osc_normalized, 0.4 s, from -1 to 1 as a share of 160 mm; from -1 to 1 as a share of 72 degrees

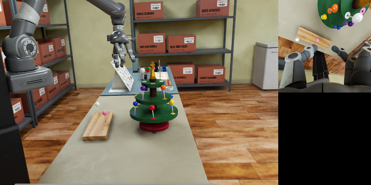R 513 -153 359, -16 -14 -98, -27 -95 18, 46, tips 0 -36 176, 30 122 159, 0 34 178, -30 124 157. Base. Camera -308 -1205 580, 65 71 -28, 73 -68 -4

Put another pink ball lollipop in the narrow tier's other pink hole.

[-0.392, 0.167, -0.494, -0.023, -0.031, -0.370, 0.40, 0.000, 0.000, 0.000, 0.000, 0.000, 0.000, 0.000, 0.000, 0.000, 0.000, 0.000, 0.000, 0.000, 0.000, 0.000]
